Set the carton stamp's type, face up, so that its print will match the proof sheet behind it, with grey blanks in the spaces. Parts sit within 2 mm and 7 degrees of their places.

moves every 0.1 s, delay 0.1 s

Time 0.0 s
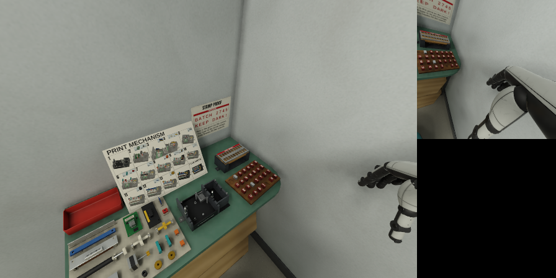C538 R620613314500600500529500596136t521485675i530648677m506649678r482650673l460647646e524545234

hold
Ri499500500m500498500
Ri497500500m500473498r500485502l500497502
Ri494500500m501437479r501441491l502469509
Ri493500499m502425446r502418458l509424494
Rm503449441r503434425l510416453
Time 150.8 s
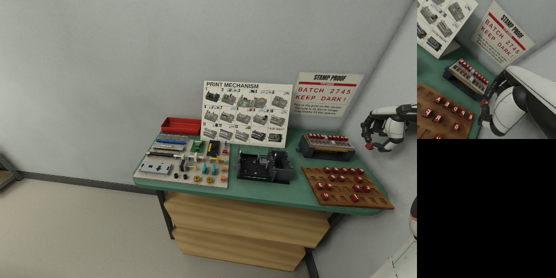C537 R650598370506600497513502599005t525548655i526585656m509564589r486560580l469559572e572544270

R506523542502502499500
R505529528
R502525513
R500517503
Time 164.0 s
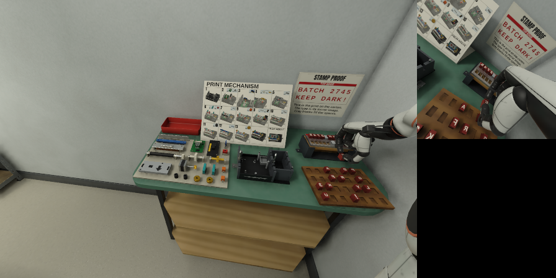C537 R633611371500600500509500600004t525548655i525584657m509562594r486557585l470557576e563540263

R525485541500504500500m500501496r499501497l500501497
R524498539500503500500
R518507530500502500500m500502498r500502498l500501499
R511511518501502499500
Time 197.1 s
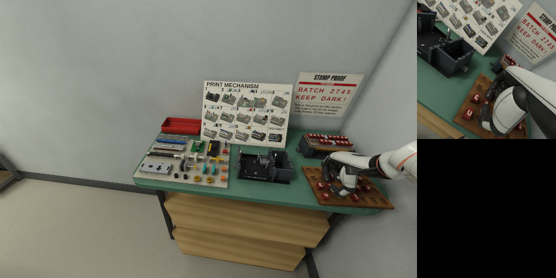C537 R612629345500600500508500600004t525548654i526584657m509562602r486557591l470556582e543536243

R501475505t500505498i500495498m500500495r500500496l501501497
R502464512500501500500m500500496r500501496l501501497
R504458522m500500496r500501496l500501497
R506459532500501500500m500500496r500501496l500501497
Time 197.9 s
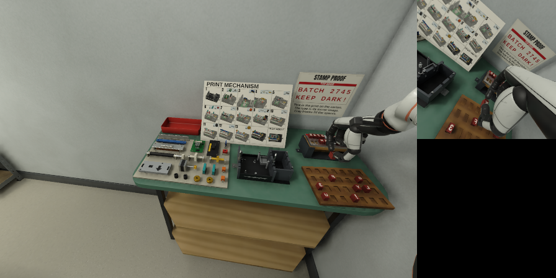C537 R615603364500600499511501599004t524548655i525584657m509562591r486559581l469559573e551537253

R509496552m500502499r499502498
R509505552502502500500
R508515541502502499500
R504521525
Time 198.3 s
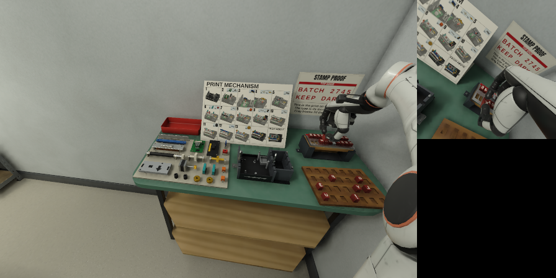C537 R620601387499600498513502599005t524548654i525584657m509564589r485560580l469559572e562541270

R502521511
R501516503
R500511499
hold
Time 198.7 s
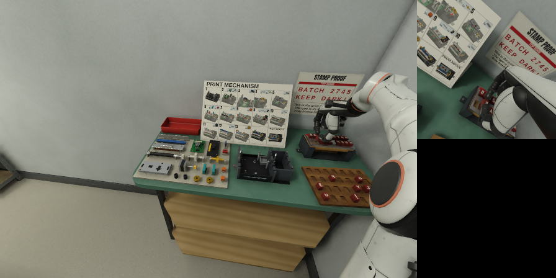C537 R621609394500600499514501599005t524548654i525584657m509564589r485560579l469559572e565544275

hold
hold
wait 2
R500500499
R500501499500501500500
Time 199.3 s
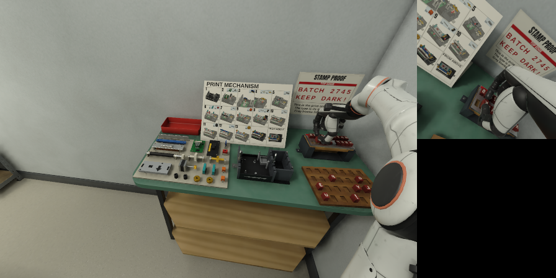C537 R621611394500600500514500599005t524548654i525584657m509564589r485560579l469559572e565543275

R500502499
R500503499
R500504499
R500504499
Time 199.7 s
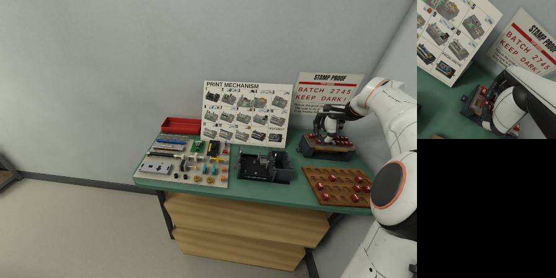C537 R621612394500600500515500599005t524548654i525584657m509564589r485560579l469559572e565543275

R500503499
hold
hold
hold
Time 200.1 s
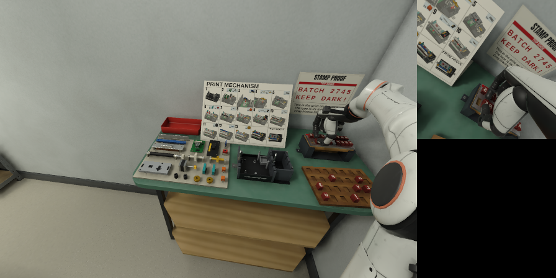C537 R621613394500600500515500599005t524548655i525584657m509564589r485560579l469559572e565544275

Rt500502499i500498499
Rt500499500i500499500
Ri500501500
Rt500498500i500502500
Rt500498500i499504500m500499502r500499502l500499502
Rt500499500i500503500m500499508r501496504
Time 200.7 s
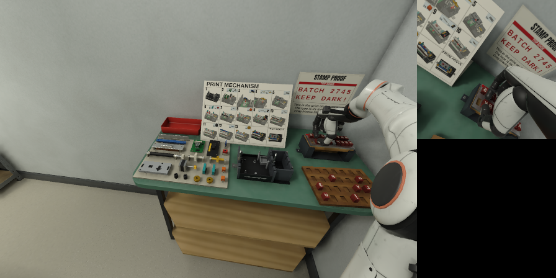C537 R621613394500600500515500599007t524546655i525585657m509564589r485560579l469559572e565544275

Rm500499508r500498508l501497507
Rm500500508r500500506l501499505
R500495496m500499506r500501505l500500504
R500489491m500500503r500500503l501500502
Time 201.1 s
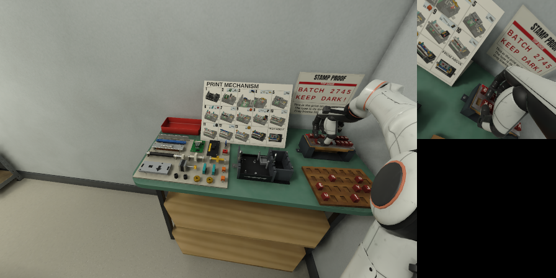C537 R621613394500600500515500599008t524545655i525588657m509563598r486558587l469557579e565544275

R502487479500499500500m500499502r500500503l501500502
R504492463m500500502r500500503l500500502
R506499452500498500500m500500503r500500503l500500502
R505505448r500499502l500500502
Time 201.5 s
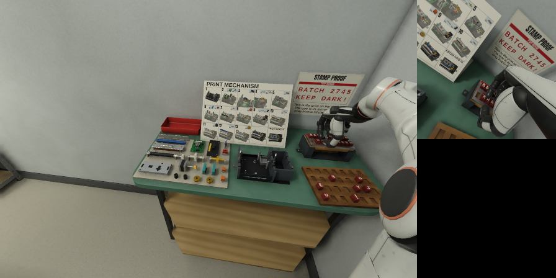C537 R622610385501600500514500599008t524545654i525588657m509562603r486558591l469557581e562541268

R505510447499498501500r500499502l501499502
R505512448499498501500m499500501
R506514448499498501500l501499501
R506515447m500500501
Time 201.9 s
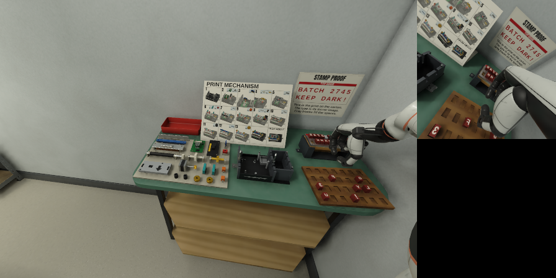C537 R624614363500600501511499599008t524545655i525588657m509562605r486557594l470556584e555537255

R506517450498498500500
R505518452498498500500
R504518460
R503514472498499501500
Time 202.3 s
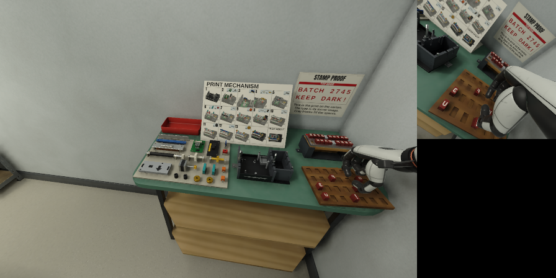C537 R626621341501600501509499600008t524545655i525588657m509562605r486557594l470555584e548536247

R502510484
hold
hold
hold
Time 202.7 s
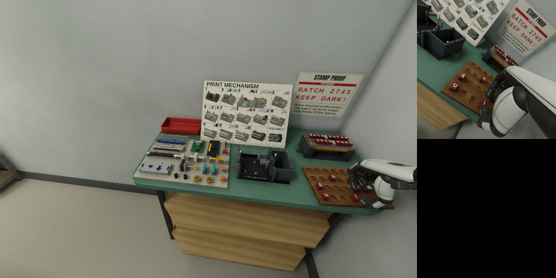C537 R627626333500600501508499600008t524545655i525588657m509562605r486557594l470555584e546536246

hold
hold
R500504500
R500507500
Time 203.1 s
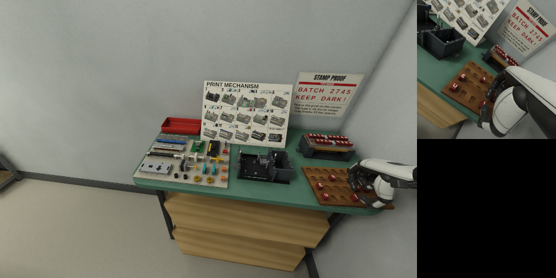C537 R627626333500600500508500600008t524545655i525588657m509562605r486557594l470555584e546536246

R500508500
R500505500
R500503499
hold
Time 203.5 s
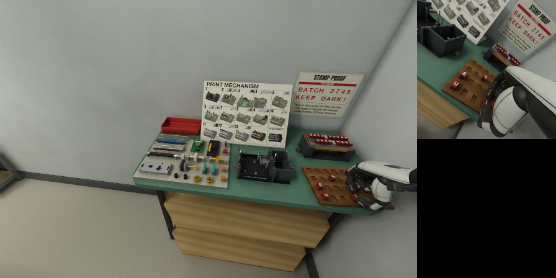C537 R627629333500600500508500600008t524545655i525588657m509562605r486557594l470555584e547536247

hold
R500499500
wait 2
Rt500503500i500497499
Rt500505500i500494500
hold
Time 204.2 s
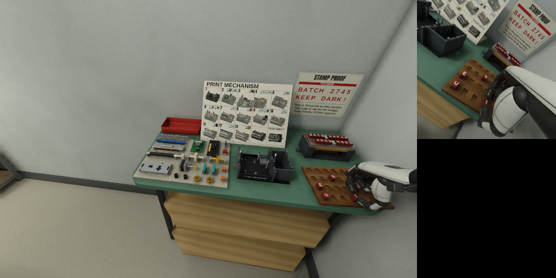C537 R627629333500600500508500600006t524547654i525587657m509562605r486557594l470555584e547536247

Rt500499500i500499500
Rt500501498i500498498m500500499r500500499
Rt501503498i501496497m500500495r500500496l500501497
R500498500t501504498l501500496
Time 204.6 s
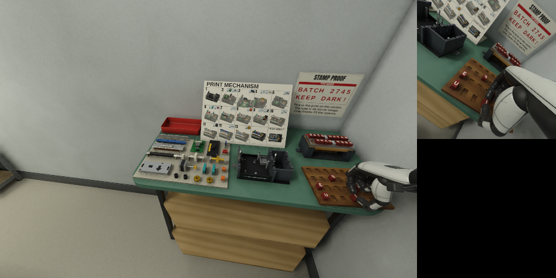C537 R627629333500600500508500600004t524547654i525584656m509562603r486557593l470556583e547536247

R499491501t501505498m500500495r500500496l501501496
R499481503m500500496r500500496l501501496
R498468510m500500496r500500496
R496460519m500500496r500501496l500501497
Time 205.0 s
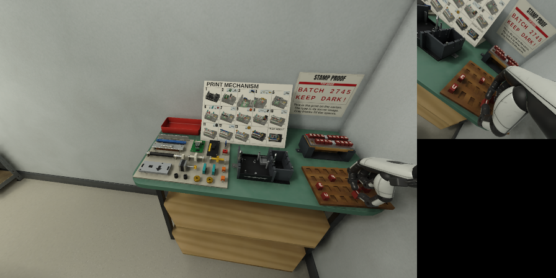C537 R627623334500600500508500600004t525547654i526584656m509562598r486557588l470557578e547536246

R494458530500501500500m500500496r500501496l500501497
R493462538m500500496r500501496l500501497
R492468545500501500500m500500496r499501496l500501497
R491474547500502500500
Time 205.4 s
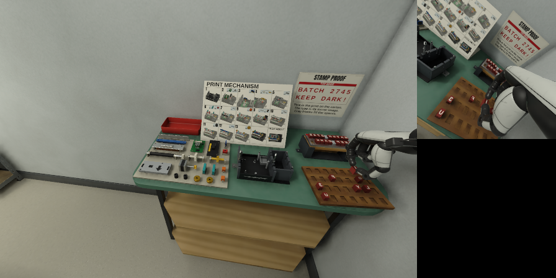C537 R624605351500600499509501600004t525547654i526584656m509562592r486558582l470558574e550536250

R490479551501502500500m500501497r499502498l500501498
R490485552502502500500
R490491554502502500500
R490497553501502499500m500501500r500502499
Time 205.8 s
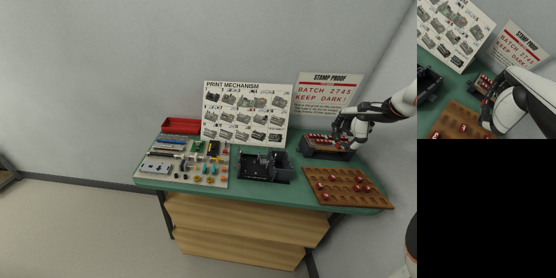C537 R620598374499600498513502599005t525548654i526584656m509563589r486559580l469560572e558538261

R490508551
R491517546502501500500
R494524532502501500500
R497525516
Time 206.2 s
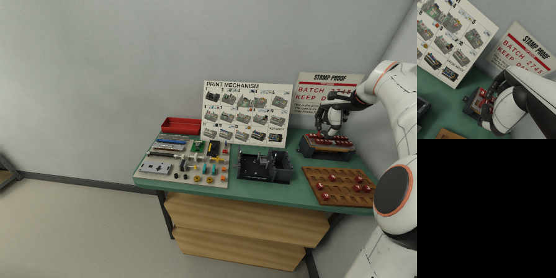C537 R617602392500600498514503599005t525548654i526584656m509564589r486561579l469560572e562542272

R499521505
R500515500
R501507498
R500502498501501500500
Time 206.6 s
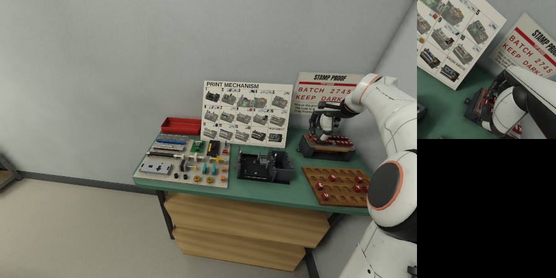C537 R617611395500600498515502599005t525548654i526584656m509564589r486561579l469560572e563543275

R500499499
hold
hold
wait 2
R500501498
